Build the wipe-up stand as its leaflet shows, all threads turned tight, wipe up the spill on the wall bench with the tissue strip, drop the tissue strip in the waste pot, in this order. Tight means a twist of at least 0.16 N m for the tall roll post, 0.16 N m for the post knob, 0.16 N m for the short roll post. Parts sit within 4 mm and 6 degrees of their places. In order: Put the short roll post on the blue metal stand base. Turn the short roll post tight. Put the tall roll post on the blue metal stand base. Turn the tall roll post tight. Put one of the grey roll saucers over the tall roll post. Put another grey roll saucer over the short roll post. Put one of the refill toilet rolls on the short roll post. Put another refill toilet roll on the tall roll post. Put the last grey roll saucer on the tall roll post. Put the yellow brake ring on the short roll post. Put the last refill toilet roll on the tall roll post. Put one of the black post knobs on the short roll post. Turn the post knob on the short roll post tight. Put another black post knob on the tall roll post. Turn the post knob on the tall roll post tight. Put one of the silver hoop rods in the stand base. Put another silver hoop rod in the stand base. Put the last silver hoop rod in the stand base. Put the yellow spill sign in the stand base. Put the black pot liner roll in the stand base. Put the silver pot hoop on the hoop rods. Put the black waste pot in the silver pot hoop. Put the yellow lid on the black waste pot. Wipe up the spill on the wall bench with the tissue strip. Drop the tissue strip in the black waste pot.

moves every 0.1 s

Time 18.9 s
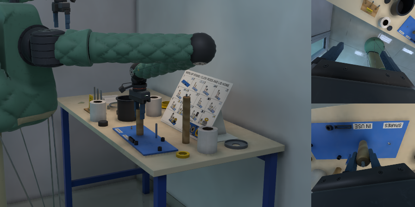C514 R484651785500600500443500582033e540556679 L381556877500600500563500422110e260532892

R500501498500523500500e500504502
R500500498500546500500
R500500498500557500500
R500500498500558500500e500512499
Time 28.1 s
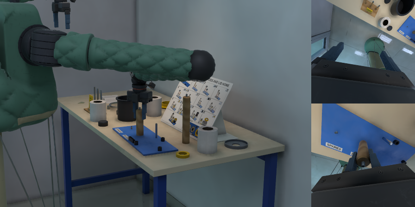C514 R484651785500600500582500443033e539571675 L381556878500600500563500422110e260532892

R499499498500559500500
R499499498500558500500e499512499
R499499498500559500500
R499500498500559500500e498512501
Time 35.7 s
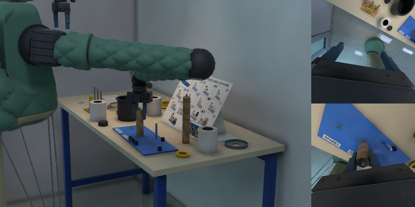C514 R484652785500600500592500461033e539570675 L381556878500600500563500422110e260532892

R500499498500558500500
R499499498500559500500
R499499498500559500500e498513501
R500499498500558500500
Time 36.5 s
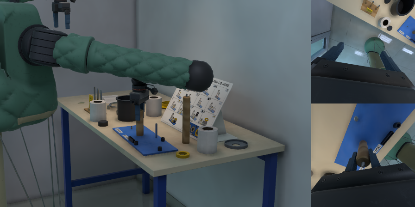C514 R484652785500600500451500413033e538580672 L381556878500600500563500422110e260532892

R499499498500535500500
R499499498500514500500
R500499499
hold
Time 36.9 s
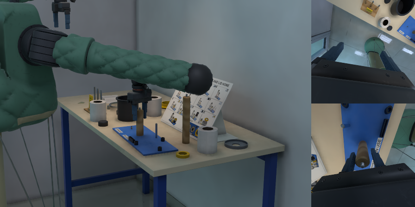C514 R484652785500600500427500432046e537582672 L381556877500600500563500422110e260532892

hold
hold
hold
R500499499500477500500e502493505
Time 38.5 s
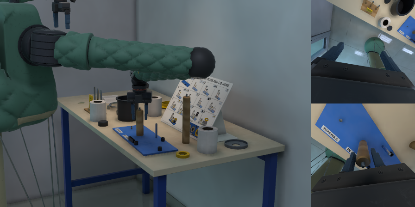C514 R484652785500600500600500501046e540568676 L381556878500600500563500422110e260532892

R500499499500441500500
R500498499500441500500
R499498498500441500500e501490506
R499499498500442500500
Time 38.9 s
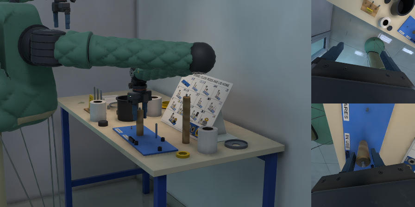C514 R484652785500600500566500575046e540563677 L381556878500600500563500422110e260532892

R500499499500442500500e501489507
R500499499500442500500
R500498500500442500500e501490507
R500499499500441500500e501488507
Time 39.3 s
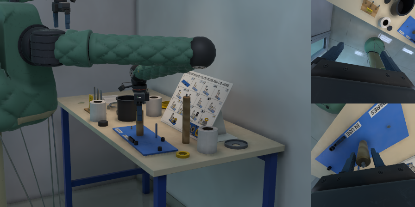C514 R484652785501600500489500599046e540558679 L381556878500600500563500422110e260532892

R500499498500441500500
R500498498500442500500
R499499498500442500500e500491507
R500499499500442500500
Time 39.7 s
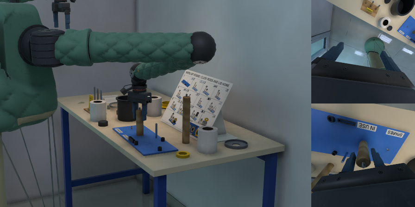C514 R484652785500600500419500559046e540554680 L381556878500600500563500422110e260532892

R500499499500441500500
R500500499500441500500e499491510
R500498499500445500500
R500498499500464500500
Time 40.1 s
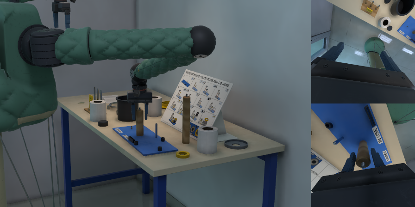C514 R484652785500600500402500481046e540549682 L381556878500600500563500422110e260532892

R499499498500486500500
hold
R500499499500500500460
R500498499500500500460
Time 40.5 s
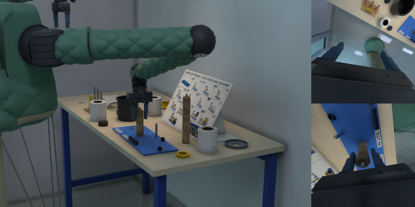C514 R484652785500600500405500469046e540549682 L381556877500600500563500422110e260532892

R500498499500500500460
R500499499500500500466
hold
hold
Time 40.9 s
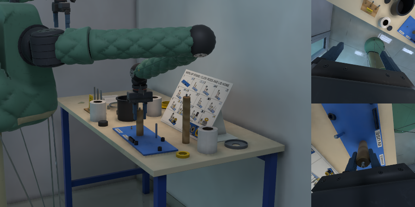C514 R484652785500600500405500468033e540549683 L381556878500600500563500422110e260532892

hold
hold
R500499499500523500500
R500499499500547500500e500510501
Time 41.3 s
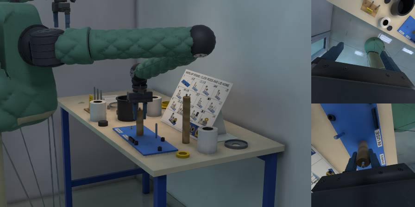C514 R484652785500600500402500479033e540550682 L381556878500600500563500422110e260532892

R500499499500558500500
R500499499500558500500e500510501
R500499499500559500500
R500499499500558500500
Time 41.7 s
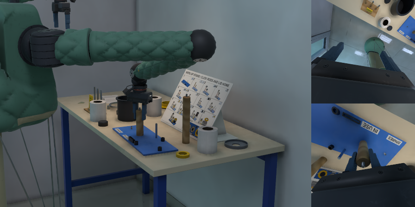C514 R484652785500600500419500558033e540554681 L381556878500600500563500422110e260532892

R500499499500558500500e500512499
R500499498500559500500
R500499498500558500500
R500499498500558500500e500510499
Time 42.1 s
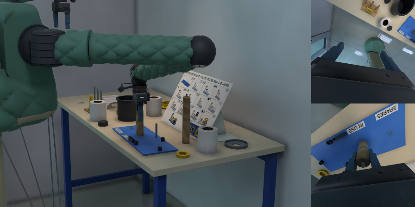C514 R484652785500600500489500599033e540559679 L381556878500600500563500422110e260532892

R500499498500558500500
R500499498500559500500
R500499498500559500500e499514500
R500499498500558500500
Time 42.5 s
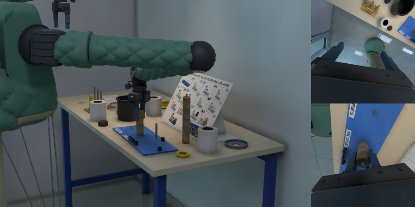C514 R484652785500600500566500575033e540563677 L381556878500600500563500422110e260532892

R500499498500558500500e499511501
R500499498500558500500
R500499498500558500500e499512500
R500499498500558500500
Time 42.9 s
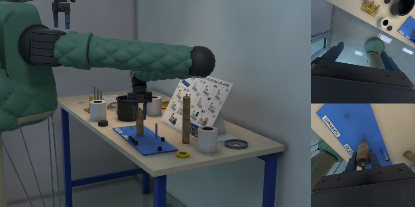C514 R484652785500600500600500501033e540568676 L381556878500600500563500422110e260532892

R500499498500558500500e499512499
R500499498500558500500
R499499498500559500500e499511499
R499499498500557500500
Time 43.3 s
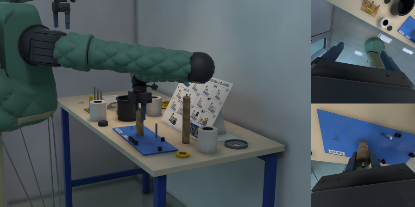C514 R484652785500600500568500427033e539573674 L381556878500600500563500422110e260532892

R499499498500558500500
R499499498500559500500e498514500
R499499498500558500500
R499499498500558500500e498511501
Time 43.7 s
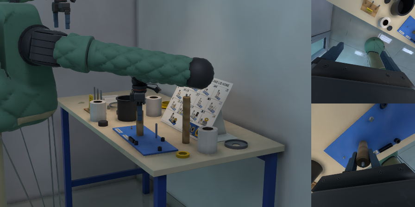C514 R484652785500600500491500400033e538578673 L381556878500600500563500422110e260532892

R499499498500558500500
R499499498500555500513
R499499498500534500500
R499499499500514500500
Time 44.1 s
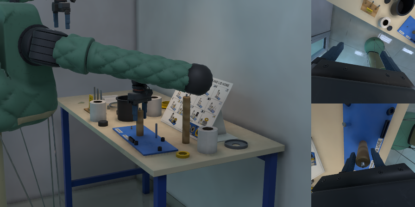C514 R484652785500600500429500430046e537582671 L381556877500600500563500422110e260532892

Re501498505
hold
hold
R500499498
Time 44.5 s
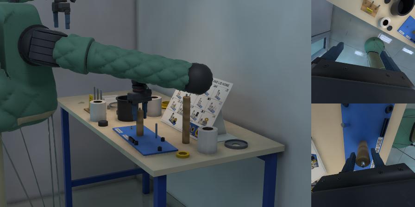C514 R484652785500600500427500432046e538582672 L381556878500600500563500422110e260532892

hold
hold
R500499499500478500500
R500499499500456500500
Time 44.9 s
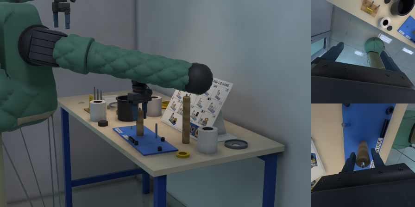C514 R484652785500600500435500424046e538581672 L381556877500600500563500422110e260532892

R500499499500447500500e502490507
R499499499500446500500
R499498499501445500500e502487507
R499499498501445500500
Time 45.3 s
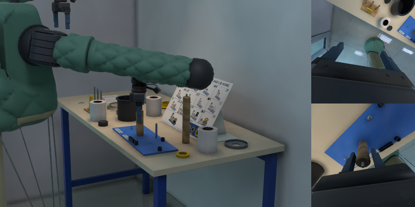C514 R484652785500600500506500400046e539577673 L381556878500600500563500422110e260532892

R501498498500446500500
R500499499500446500500e502490506
R500499499500446500500
R500498499500446500500e502489506
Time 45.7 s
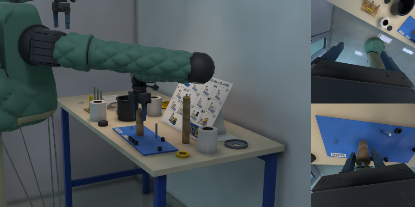C514 R484652785500600500574500433046e539572675 L381556878500600500563500422110e260532892

R500499499500445500500
R500498499501445500500e501489506
R500499498500446500500
R500498499500445500500
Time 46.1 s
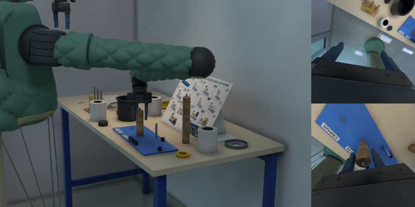C514 R484652785500600500600500506046e540567676 L381556878500600500563500422110e260532892

R499499498500446500500e501490507
R500499499500446500500
R500498499500446500500
R500499499500446500500e501492505
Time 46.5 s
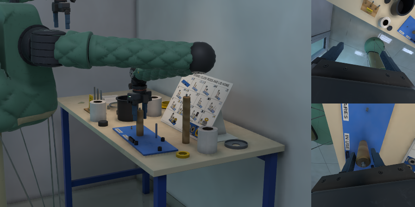C514 R484652785500600500567500574046e540563677 L381556878500600500563500422110e260532892

R500499499500446500500
R500499499500445500500e501489507
R499499499500446500500
R500498499500445500500e501489506
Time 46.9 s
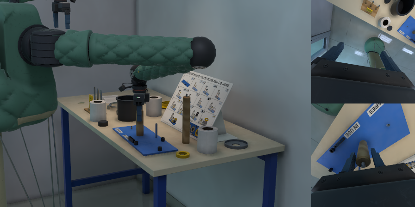C514 R484652785501600500495500600046e540559679 L381556878500600500563500422110e260532892

R500499498500446500500
R500499498500445500500e500490506
R499499498500446500500
R500498499500449500500
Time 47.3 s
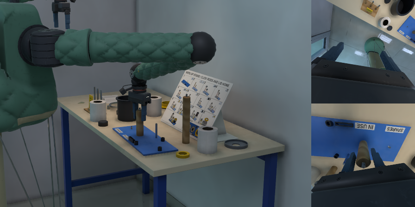C514 R484652785500600500427500568046e540555680 L381556877500600500563500422110e260532892

R500498499500467500500
R500499499500486500500
hold
R500499499500500500460
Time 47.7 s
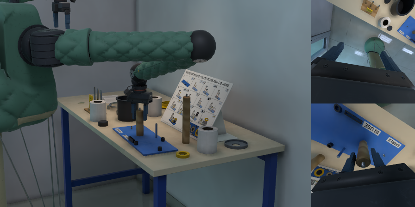C514 R484652785500600500410500543046e540554681 L381556878500600500563500422110e260532892

R500499499500501500460e500499505
R500499499500501500460e500498505
R500499499500500500490
R500499499500500500490
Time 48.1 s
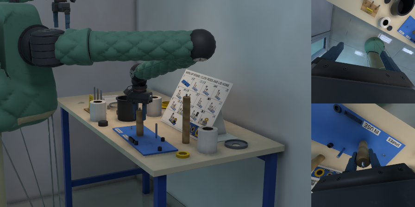C514 R484652785500600500410500544033e540553681 L381556878500600500563500422110e260532892

R500499499500500500490
hold
hold
hold
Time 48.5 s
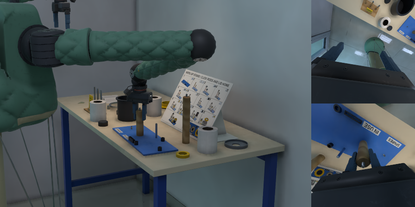C514 R484652785500600500410500544033e540553681 L381556878500600500563500422110e260532892

hold
R500499499500521500500
R500499499500543500500
R500499499500553500500e501511499
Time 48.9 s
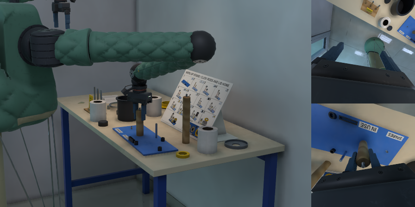C514 R484652785500600500426500567033e540555680 L381556878500600500563500422110e260532892

R500499499500555500500
R500499499500554500500e500511500
R500499498500555500500
R500499498500553500500e500509499
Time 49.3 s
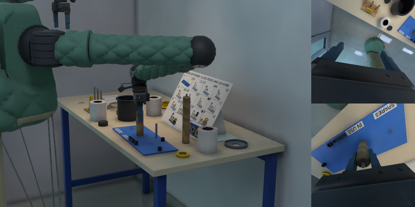C514 R484652785500600500495500600033e540559679 L381556878500600500563500422110e260532892

R500499498500554500500
R500499498500554500500
R500499498500554500500e500512498
R500499498500554500500
